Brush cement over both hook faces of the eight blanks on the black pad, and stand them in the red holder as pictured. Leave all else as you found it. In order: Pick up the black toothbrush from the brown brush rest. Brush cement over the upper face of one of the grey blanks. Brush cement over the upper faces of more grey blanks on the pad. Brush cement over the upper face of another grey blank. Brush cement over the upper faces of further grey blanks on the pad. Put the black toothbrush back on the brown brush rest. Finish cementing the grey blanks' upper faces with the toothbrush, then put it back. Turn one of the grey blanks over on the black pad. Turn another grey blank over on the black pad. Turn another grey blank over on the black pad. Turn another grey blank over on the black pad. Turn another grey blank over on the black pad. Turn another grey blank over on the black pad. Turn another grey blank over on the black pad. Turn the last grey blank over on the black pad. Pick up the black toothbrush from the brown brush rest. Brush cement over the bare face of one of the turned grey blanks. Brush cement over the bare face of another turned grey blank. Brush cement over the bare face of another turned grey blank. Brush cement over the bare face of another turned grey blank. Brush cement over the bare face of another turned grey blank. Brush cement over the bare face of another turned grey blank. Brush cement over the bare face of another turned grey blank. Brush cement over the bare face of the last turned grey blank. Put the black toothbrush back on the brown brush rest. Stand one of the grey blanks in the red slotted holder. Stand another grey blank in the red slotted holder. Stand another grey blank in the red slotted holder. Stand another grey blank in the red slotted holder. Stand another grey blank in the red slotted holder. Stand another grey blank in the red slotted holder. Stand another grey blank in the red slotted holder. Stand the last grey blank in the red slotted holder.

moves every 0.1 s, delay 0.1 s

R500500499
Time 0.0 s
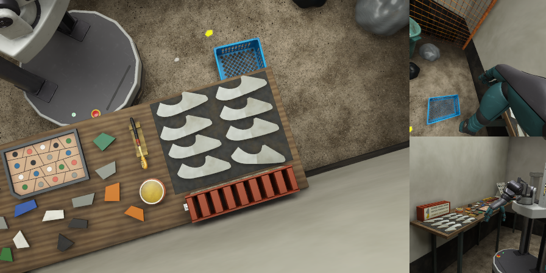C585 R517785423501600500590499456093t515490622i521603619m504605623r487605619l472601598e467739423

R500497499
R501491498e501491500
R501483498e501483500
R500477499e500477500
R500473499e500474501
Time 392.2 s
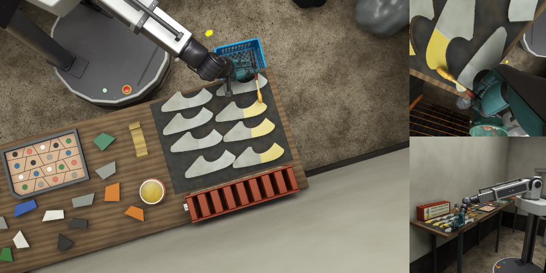C585 R538821336593533517466594505006t514536622i521558622m504556623r488555619l472555607e481772343

R466500466
R474502472
R504502490
R534502509
R544502526t501516493m501495498r500498499
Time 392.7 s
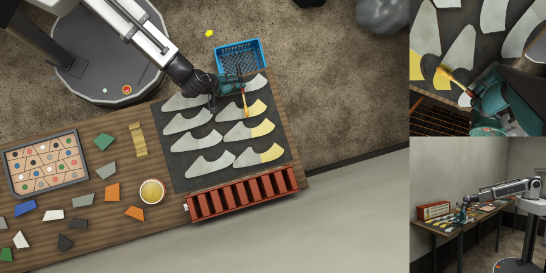C585 R529821325593532518466594505006t514536622i521558622m504556623r488555619l472555607e471772333

R537501534
R513499527
R490498511
R474498488
R467498471
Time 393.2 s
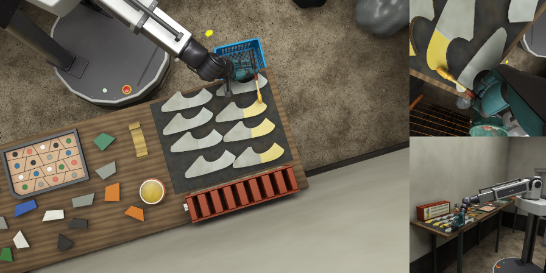C585 R538821336593533518466594505006t514536622i521558622m504556623r487555619l472555607e481772343

R468499470
R473497477
R479487483t502516494m500496498
R482477485
R476480478500501500500
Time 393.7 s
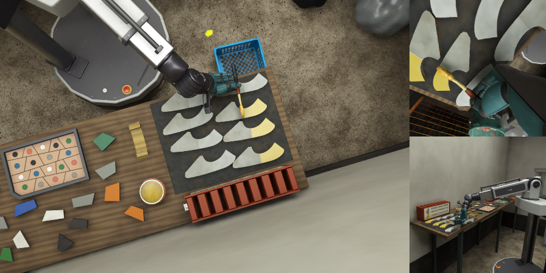C585 R521815322593533518466594505006t515536622i521558622m504556622r488555619l472555607e466766332

R468489470501502500500
R464494466
R463496465501501500500
R463497465501502501500
R463497465
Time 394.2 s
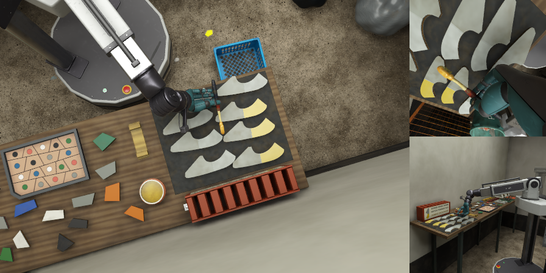C585 R501811304593533516466594508006t515536622i521558622m504556622r488555619l472555607e449763318

R463497466501501500500
R462498465501501500500
R463498465501502500500
R463497465
R463497465500502501500
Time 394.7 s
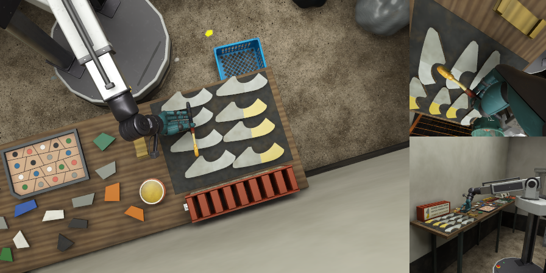C585 R482810288594532514466594510006t515536622i521558622m504556622r488555619l472555607e436762305

R463497465
R463497465501501500500
R463497465501501500500
R464497465501502501500
R464498466
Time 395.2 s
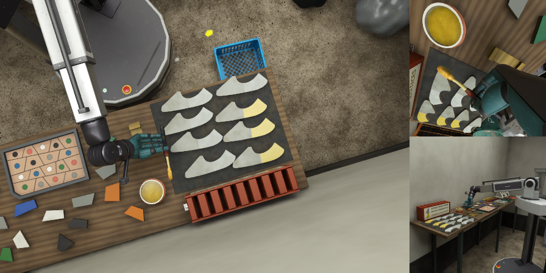C585 R461808268594532513466593512006t515536622i521558622m504556622r488555619l472555607e419761288

R469504470500501500500
R476511474500501500500
R488517482
R496518490
R501512497
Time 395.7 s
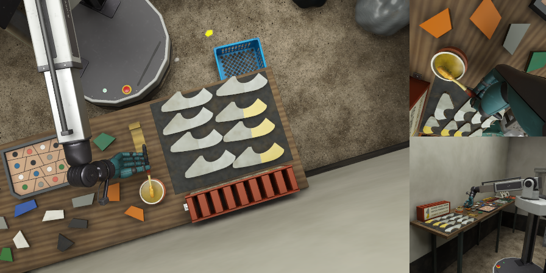C585 R448813255594532512466593513006t515536622i521558622m504556622r488555619l472555607e407765274

hold
R501500500
hold
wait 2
R502500501
R502499501
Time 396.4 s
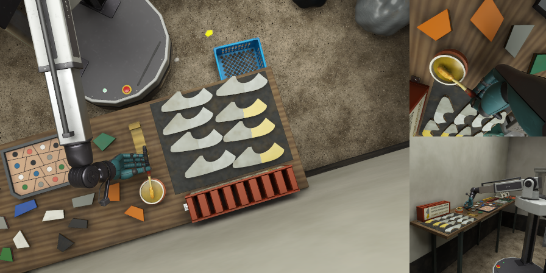C585 R448815254594533511466593513006t515536622i521558622m504556622r488555619l472555607e406767273

hold
Rr500499500
hold
hold
R501490502
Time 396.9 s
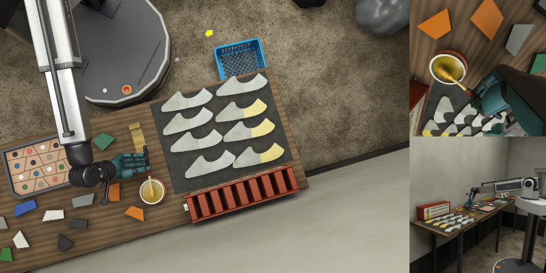C585 R448815254594533511466593513006t515536622i521558622m504556622r487555619l472555607e407767273

R503480507
R514481520
R525488531
R531495538500499500500
R534500541
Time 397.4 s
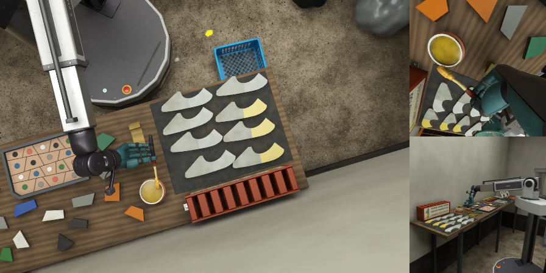C585 R457807267594533512466593513006t515536622i521558622m504556622r487555619l472555607e414760285

R535502541499499499500
R535503541499498499500
R534503541
R534502540500499500500
R534502540499499500500
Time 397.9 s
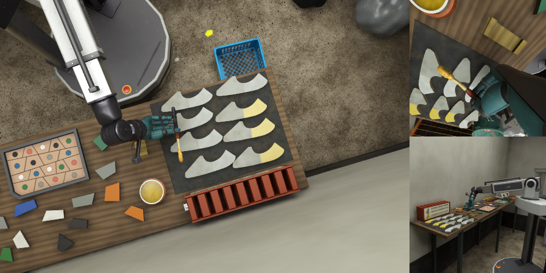C585 R474808287594532513466593511006t515536622i521558622m504556622r487555619l472555607e426761302

R534502541499498500500
R534502541
R534503540500498500500
R534503540
R534502540499499500500
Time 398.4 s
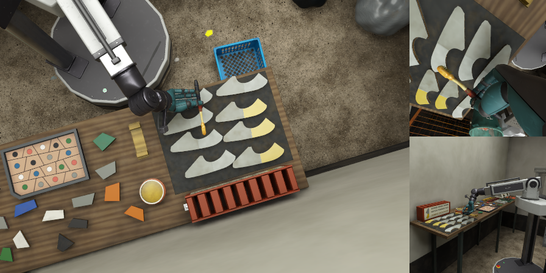C585 R493810310593533515466594509006t515536622i521558622m504556622r487555619l472555607e440761322

R533502540499498500500
R533503540
R534503539
R535503539499499500500
R534506539
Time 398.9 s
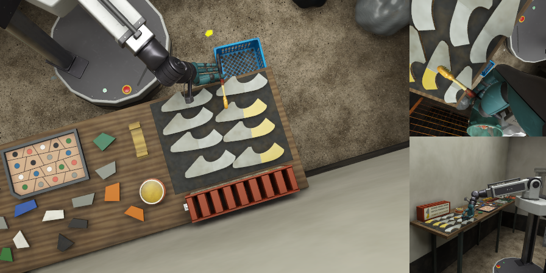C585 R513811335593533516465594506006t515536622i521558622m504556622r487555619l472555607e457762344

R531510536500499499500
R524511528
R517510519500499500500
R508506508
hold
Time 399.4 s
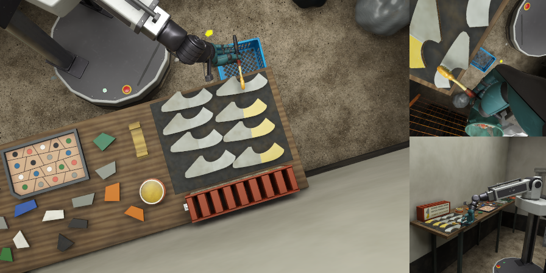C585 R524816348593533517466594505006t515536622i521558622m504556622r487555619l472555607e466766354

R500500499
hold
hold
hold
R500501498
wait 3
R501511499504500499500
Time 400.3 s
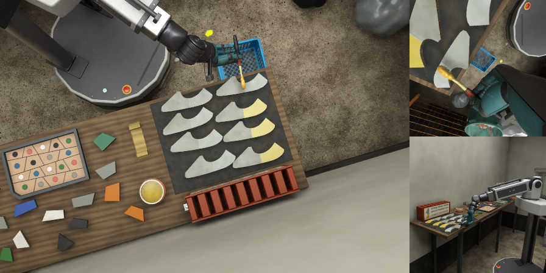C585 R524816348593533517466594505006t515536622i521558622m504556622r487555619l472555607e467766355

R504519499507501498500
R520514497506501499500
R537505498t503516494i500494498m500496499r500497499
R547502508
R543501520
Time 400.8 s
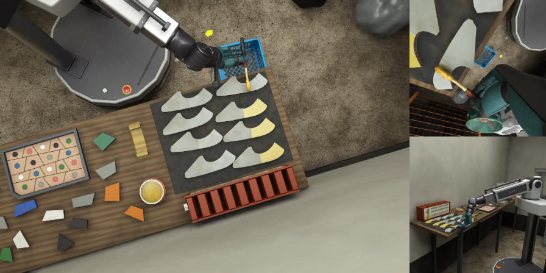C585 R533821348594530519468594513006t514536622i521557622m504557623r487556620l472555607e474772351

R513500527
R481498523
R464497500
R462497474
R464500465
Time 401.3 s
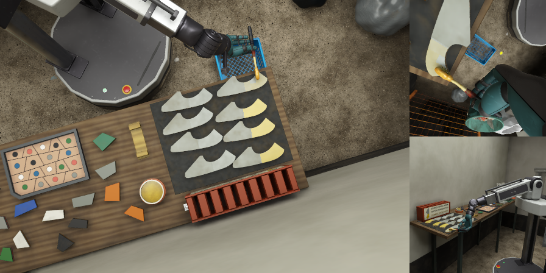C585 R535821356594530518468594512006t515536622i521557622m504556623r487555620l472555607e476771358

R474502470
R505502487
R537502503
R552503516
R546502523
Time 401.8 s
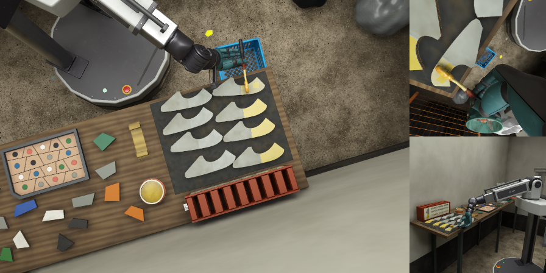C585 R535821348594530519467594513006t515536622i521557622m504556623r487555620l472555607e479772352

R514500527
R482498524
R465497500
R461497475
R465500466
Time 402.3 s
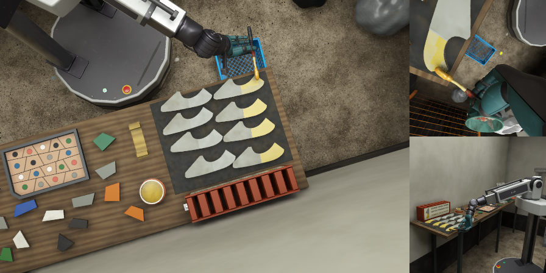C585 R533821354594530518468594513006t515536622i521557622m504556623r487555620l472555607e472771355

R474502470
R506502486
R538502503
R552503516
R545502524
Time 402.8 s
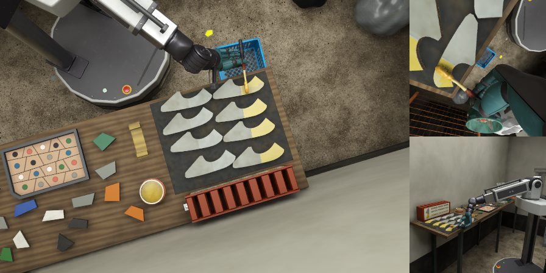C585 R532821346594530519468594513006t515536622i521557622m504556623r487555620l472555607e473772350

R513500527i500496499r501496498
R482498523
R465497500
R462497475
R464500465
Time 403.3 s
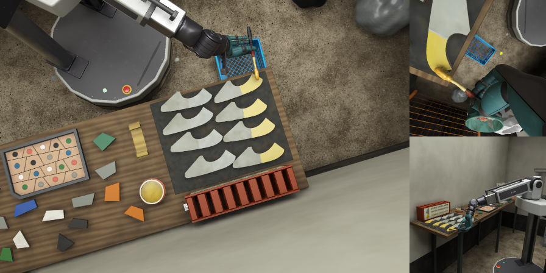C585 R532821354594530518468594512006t515536622i521557622m504556623r487555619l472555607e471771355

R474502470
R506502487
R538502504
R551503516
R545502523
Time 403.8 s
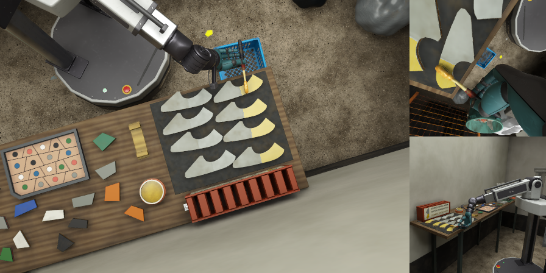C585 R531821346594530519468594513006t515536622i521557622m504556623r487555619l472555607e473772350

R515500527
R482498524
R465497500
R462498474m501495498
R464500467
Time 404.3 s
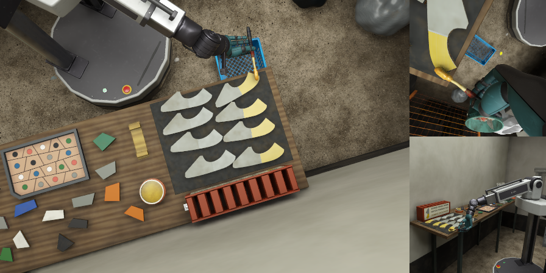C585 R534821356594530518468594512006t515536622i521557622m504556623r487555619l472555607e475771358

R470501472
R489501487
R507498499
R512487501
R505476496
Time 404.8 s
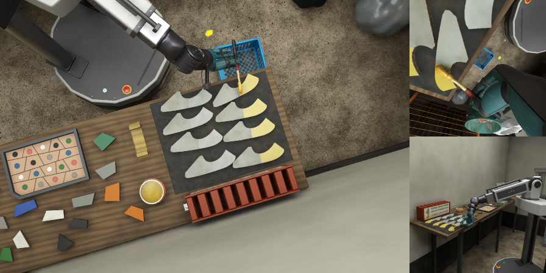C585 R525820346594530519468594513006t515536622i522558622m505556623r487555619l472555607e467769350

R489480482r500499500
R475490469500501500500
R469495462
R468497461501501500500
R468498461501501500500
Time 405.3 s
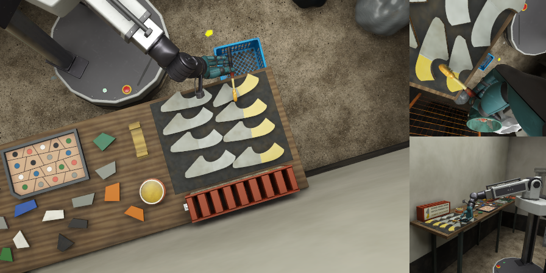C585 R516812335594530518467594513006t516537622i522559622m505556623r487554619l472555607e460764341

R468498461500502500500
R467498461
R467498461500501500500
R468498462501501500500t500516493i499493498r500498499
R468498462
